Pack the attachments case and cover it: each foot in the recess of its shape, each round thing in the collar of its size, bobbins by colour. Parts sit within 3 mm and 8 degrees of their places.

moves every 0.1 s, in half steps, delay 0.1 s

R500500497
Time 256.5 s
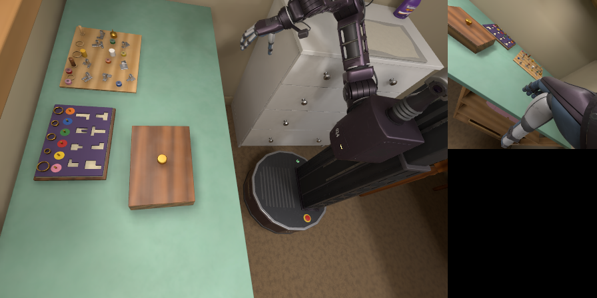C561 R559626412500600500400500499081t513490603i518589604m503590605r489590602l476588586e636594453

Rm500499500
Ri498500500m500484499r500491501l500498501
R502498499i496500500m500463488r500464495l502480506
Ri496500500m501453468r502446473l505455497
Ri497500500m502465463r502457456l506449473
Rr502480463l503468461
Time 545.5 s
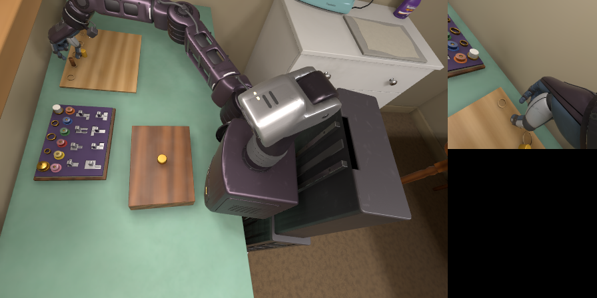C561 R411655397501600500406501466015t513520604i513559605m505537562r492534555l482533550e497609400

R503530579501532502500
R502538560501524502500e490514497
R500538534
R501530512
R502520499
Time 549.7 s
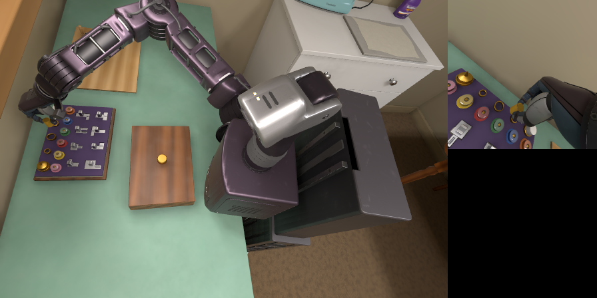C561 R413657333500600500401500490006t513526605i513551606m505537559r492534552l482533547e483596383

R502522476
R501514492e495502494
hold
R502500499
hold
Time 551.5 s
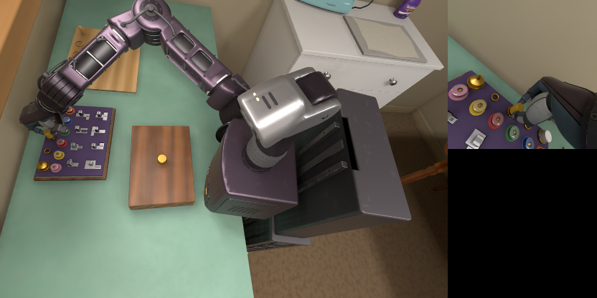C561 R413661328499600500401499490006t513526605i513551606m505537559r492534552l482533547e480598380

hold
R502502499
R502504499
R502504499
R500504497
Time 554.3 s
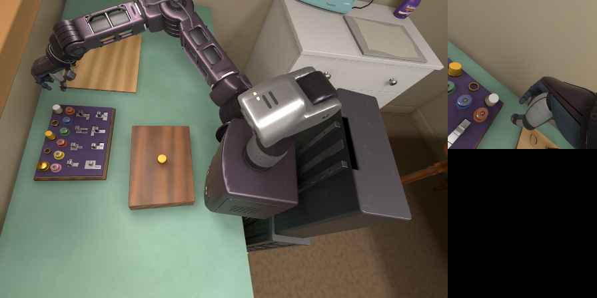C561 R409656366499600500401499490013t513521604i513557605m505537562r492534555l482533550e493600394

R491504610e516524518
R490506609
R490508606502500499500
R491514596
R492520577
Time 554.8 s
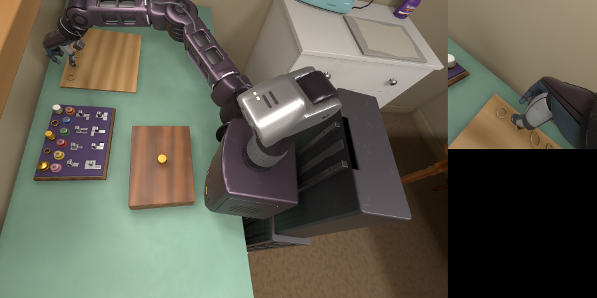C561 R407658393500600500401500490013t513521604i513557605m505537562r492534555l482533550e496606398

R497526547
R500528520
R501522502
R502514499
hold
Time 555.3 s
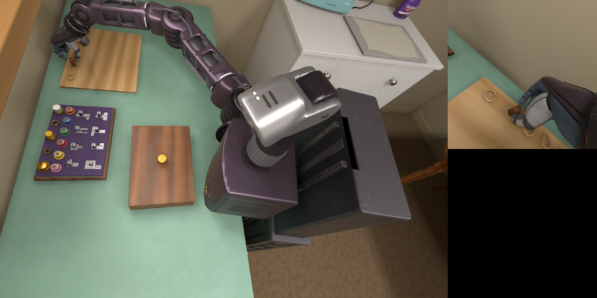C561 R406664402500600500401500490013t513521604i513557605m505537562r492534555l482533550e494612397

hold
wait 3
R500500497t500504500i500495500
hold
Rt500504500i501495500
Rt500504500i501495500
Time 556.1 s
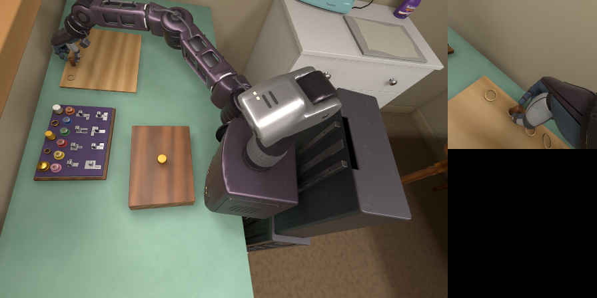C561 R406665402500600500401500490009t513524604i513554605m505537562r492534555l482533550e494612397

Rt500504500i501495500
Rt500504500i500495500
Rt500501499i500497499
Rt500503499i500496498m500500498r500500499l501500499
R503488498t500506499i501494499r500500498l501500498
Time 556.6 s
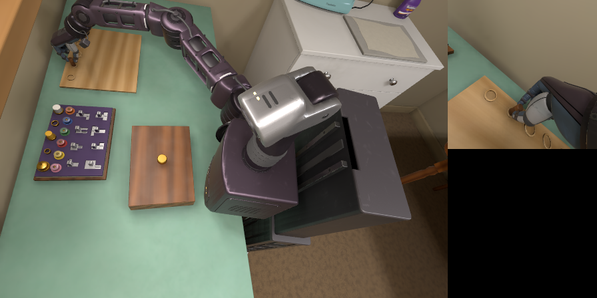C561 R406665402500600500401500490004t513527605i513550606m505537562r492534555l482533550e494612397

R504474495i501495499m500500497
R505458479r500500498l500500498
R505450456e510466503
R509450427e511458502
R511458403e509458499
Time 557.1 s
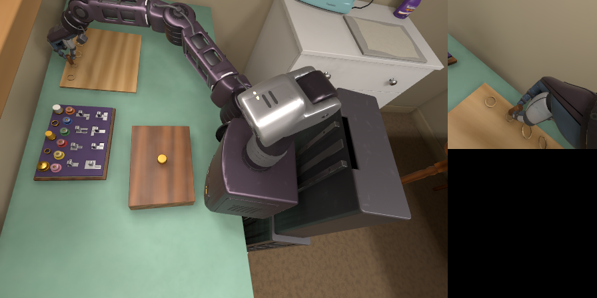C561 R406658398500600500401500490003t512527605i513549606m505537559r492534552l482533547e495608398

R513470389e504466495
R512478387e495470489
R513486385e488474484
R513492385e481474477
R513500385e474478472
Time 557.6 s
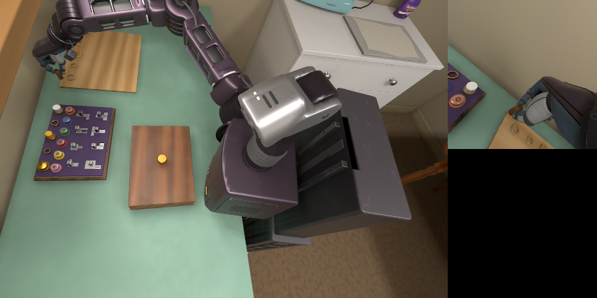C561 R409651372500600501401500490003t512527605i514549606m505537559r492534552l482533547e495599396

R513506385e468482466
R513514392e467488465
R511520406e468494466
R509526431e474504474
R505528456e480510482
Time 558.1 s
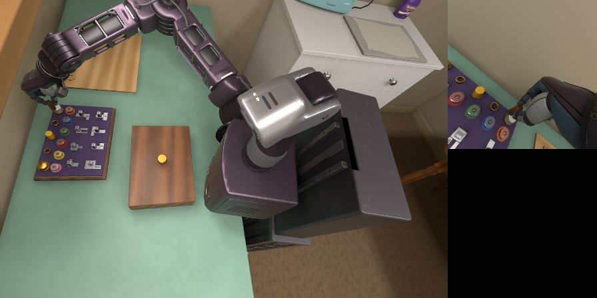C561 R411654346500600501401500490003t512527605i514549606m505537559r492534552l482533547e487595388

R504524478e489510491
R501516492498500501500e495506496
hold
R502500499
Rt501505499m500500499
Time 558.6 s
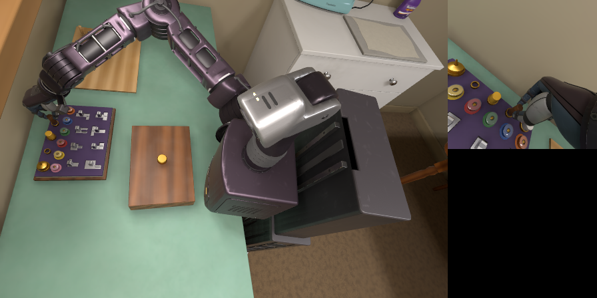C561 R412659340500600500400500490003t512527605i514549606m505537559r492534552l482533547e484597385

hold
hold
hold
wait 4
R502500499498500501500
R502500499497500502500
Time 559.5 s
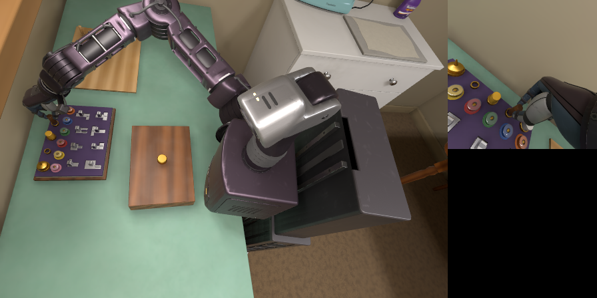C561 R412659340500600500401500490003t513527605i514549606m505537558r492534552l482533547e485597385

R503502500
hold
R502502499
R500502497
R500502497
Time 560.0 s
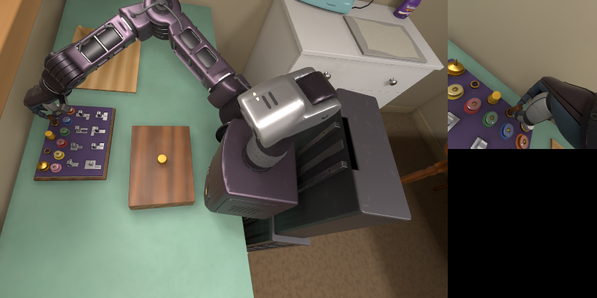C561 R412659340499600498401499490003t513527605i514549606m505537558r492534552l482533547e485597386

R502502499
R502504499
R502504499
R502504499
R503504498
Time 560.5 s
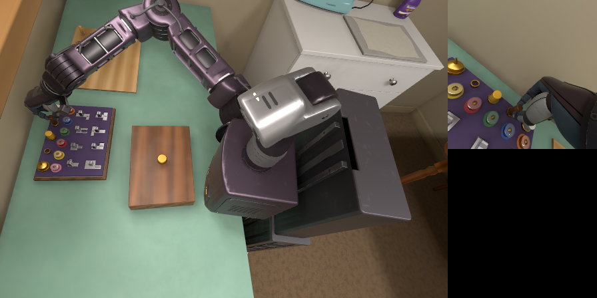C561 R412661340499600498401499490003t513527605i514549606m505537558r492534552l482533547e485598386

hold
hold
hold
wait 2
R500500497t501503499i500498499
Rt500499500i500499500
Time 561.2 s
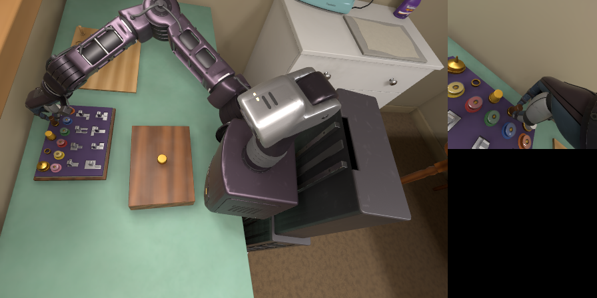C561 R412661340499600498401499490003t513527605i514549606m505537558r492534552l482533547e485598386

Rt500498500i500502500
R502500499t500496500i500504500
Rt500495500i499507500m500500501r500500501l500500501
R502496499t500498500i499505500m500500502r500500502
R502478499
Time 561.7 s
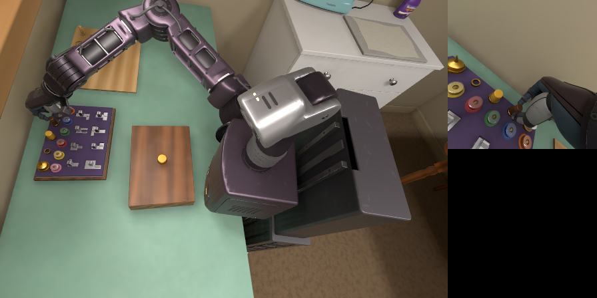C561 R412662340499600498401499490009t513523605i513553606m505537558r492534552l482533547e485599386

R500460507500502503500m500500502r500500502l500500501
R498456538497510502500t500501499l500500501
R496462570494518502500m500500502l500500501
R493472589491528501500i500499500l500500501e539498536
R494480594490534503500l500500501e535498531
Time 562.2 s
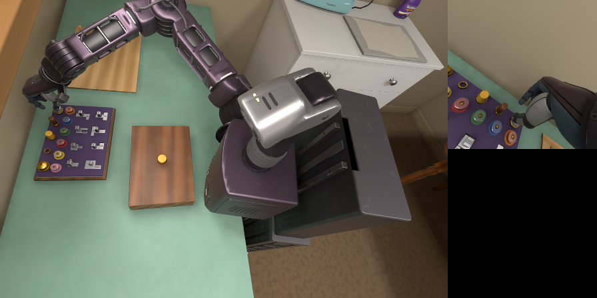C561 R411654347498600496400497496010t513523604i513556606m505537561r492534555l482533549e489597390

R494486594488538504500
R494490594486538505500
R494494594487538507500
R494496594490538507500
R494496594490540507500e523510518
